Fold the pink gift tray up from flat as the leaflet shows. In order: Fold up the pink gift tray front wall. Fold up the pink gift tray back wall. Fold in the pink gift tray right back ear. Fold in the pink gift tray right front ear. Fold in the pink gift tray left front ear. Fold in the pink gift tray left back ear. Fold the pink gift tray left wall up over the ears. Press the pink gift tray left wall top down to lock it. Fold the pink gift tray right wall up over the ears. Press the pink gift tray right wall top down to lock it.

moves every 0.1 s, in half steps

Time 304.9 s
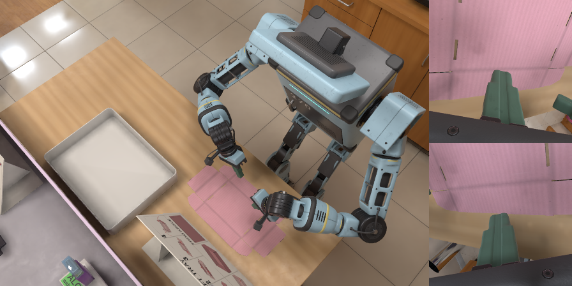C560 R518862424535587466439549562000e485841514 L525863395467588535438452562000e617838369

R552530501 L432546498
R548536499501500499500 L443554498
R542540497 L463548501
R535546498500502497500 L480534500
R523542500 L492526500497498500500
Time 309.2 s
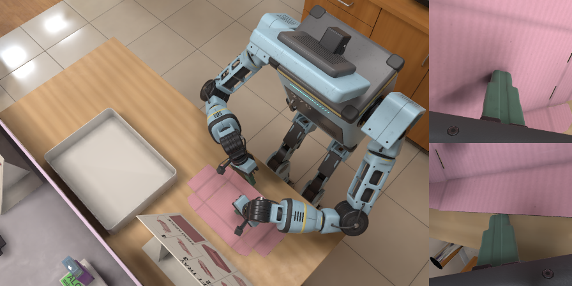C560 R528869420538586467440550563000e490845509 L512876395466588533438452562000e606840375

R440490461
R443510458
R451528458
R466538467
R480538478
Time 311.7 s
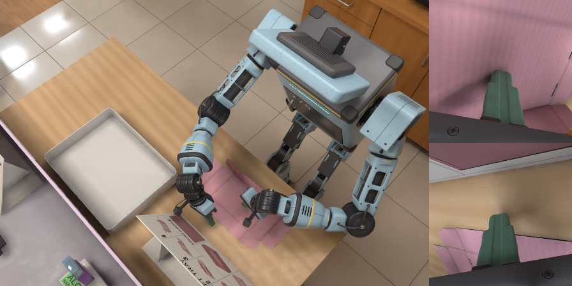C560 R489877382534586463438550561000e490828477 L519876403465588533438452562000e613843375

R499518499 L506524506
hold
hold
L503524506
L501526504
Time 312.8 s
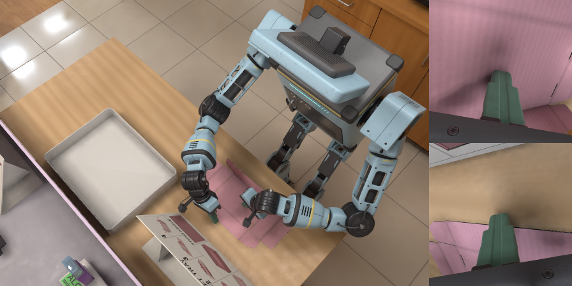C560 R492878385533587462437550559000e490833481 L519876403466588533438452562000e613843375

R510500507 L500526503
R510496507
R510490507
R511484508
R513478510
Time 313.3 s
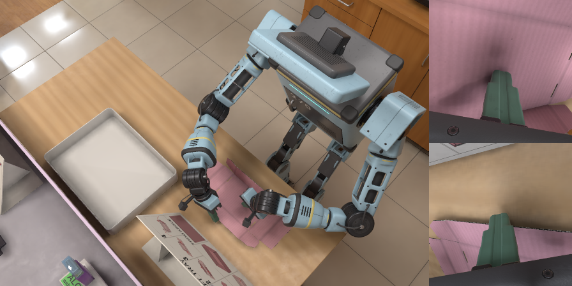C560 R493876386532587462436550559000e490833483 L519876403466588534438452562000e613843375

R514476511
R507474510
R506480506
R487502487
R470524471
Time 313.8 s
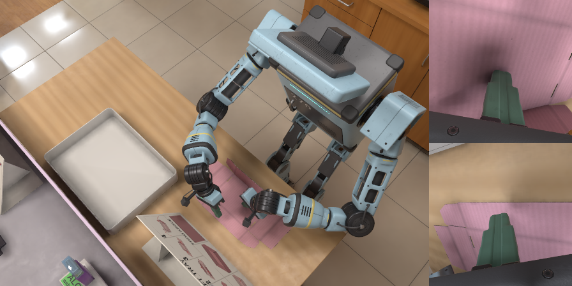C560 R495871387534587463437550559000e488832483 L519876403466588533438452562000e612843375

R476538474
R490542490
R503528506
R510510513
R507492510
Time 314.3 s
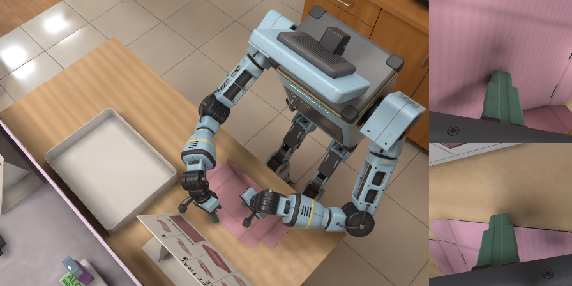C560 R493878386534586463437550559000e490833481 L519876403466588533438452562000e612843375

R503482506
R506474506
R510472510
R513470521
R519470532
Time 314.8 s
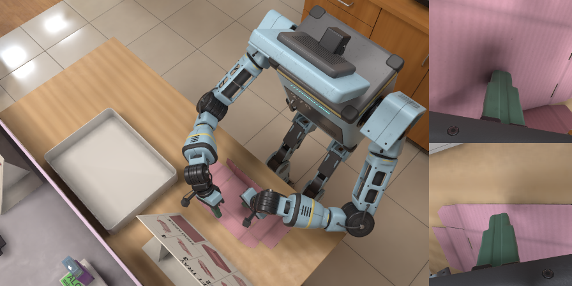C560 R496871389533587463437550559000e488833485 L519876403466588533438452562000e612843375

R526478542
R533492549
R536512546
R536528540
R530538529
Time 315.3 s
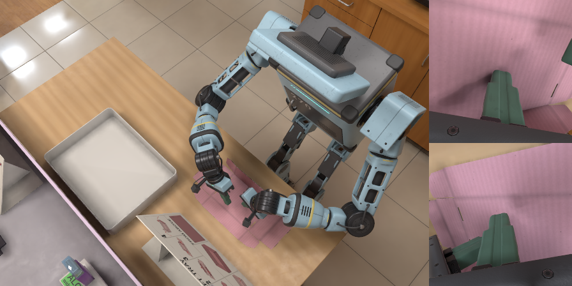C560 R504869400533587463437550559000e486838497 L519876403466588533438452562000e612843375

R520538517
R510528507
R503516500
hold
hold
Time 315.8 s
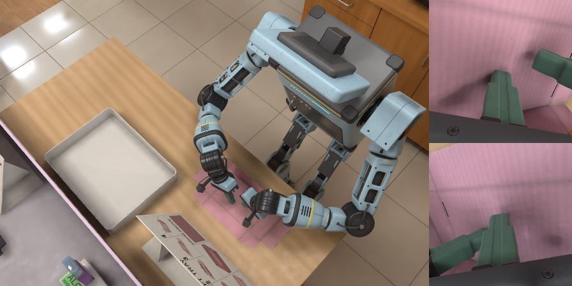C560 R508876403534586463437550559000e488841500 L519876403466588533438452562000e612843375

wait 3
R496502499
hold
R496502499
hold
hold
R471480486501498504500
R443458475503494508500
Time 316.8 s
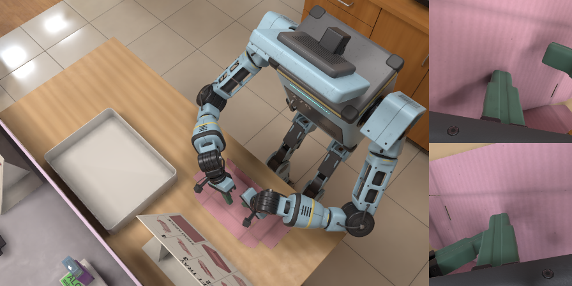C560 R504873402532587463435548558000e487840498 L519876403466588533438452562000e612843375

R425458477502492510500e480462469
R418476490502494510500
R414494503502494510500
R413510513503494511500
R421530518503494511500
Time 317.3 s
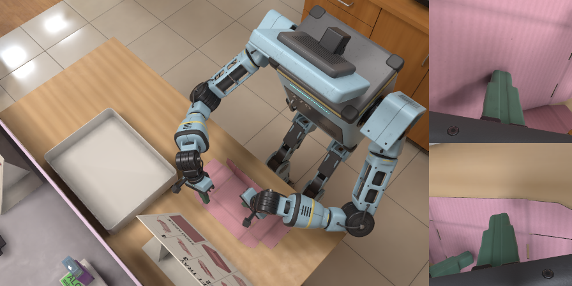C560 R482870402526591467427540555000e481831494 L519876403466588533438452562000e612843375

R438544524502494510500
R464536537500496506500
R487518551500498503500
R498510557
R505508555
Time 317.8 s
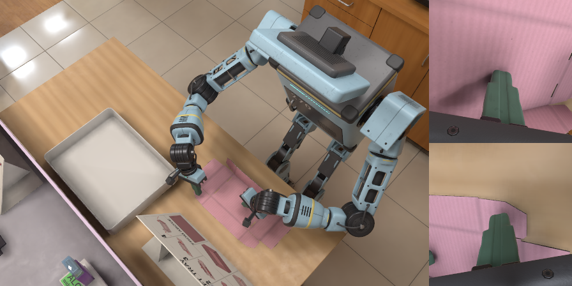C560 R476876414523592468424537553000e479832505 L519876403466588533438452562000e612843375

R533506557
R566504553
R582504524
R583504489
R567504457
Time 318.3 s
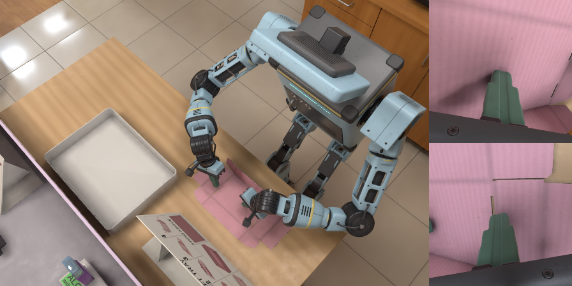C560 R495876420523592468424537553000e481837515 L519876403466588533438452562000e612843375

R546504441
R519502437
R500502439
R494502463
R496502487
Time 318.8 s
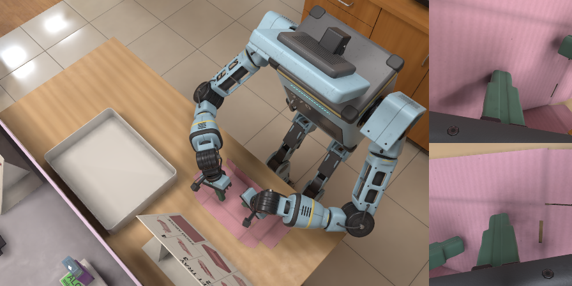C560 R499877407523592469424537553000e484837500 L519876403466588534438452562000e612843375

hold
hold
R488484475499502496500
R478468448498506493500
R473472433500506492500
R475490428500506492500
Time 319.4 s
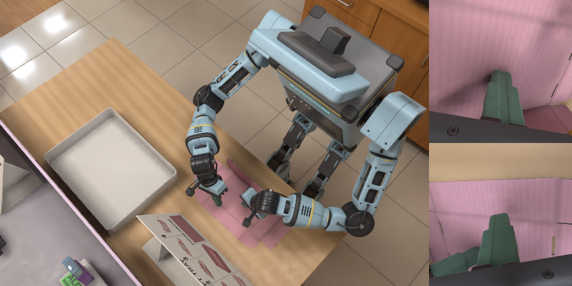C560 R495872398526591467427541555000e485834492 L519876403466588533438452562000e612843375

R476510430497506492500
R479526435497506492500
R485532455498506493500
R491530475498506493500
R496526490497506492500
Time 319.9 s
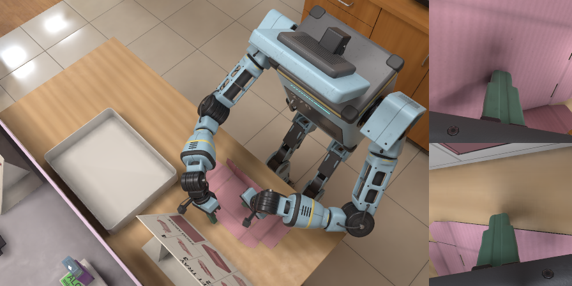C560 R491877384531588465433547558000e490830478 L519876403466588533438452562000e612843375

R497520497497506492500
hold
R497510497
hold
hold
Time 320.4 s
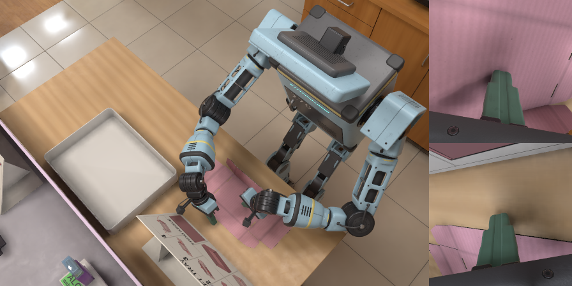C560 R491878384534586463437550559000e491831479 L519876403466588533438452562000e612843375

R506508506
R510506513500502500500
R512506514
R510504510
hold
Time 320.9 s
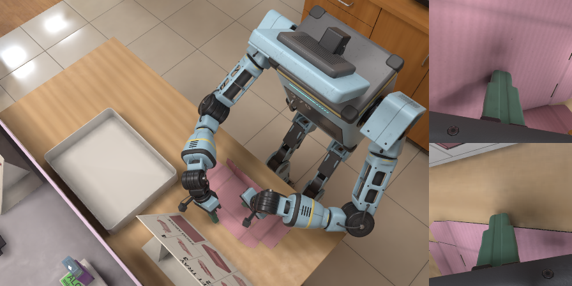C560 R492878385533586462437550559000e490833482 L519876403466588533438452562000e612843375

hold
R506504506
hold
R507504507
R507502507
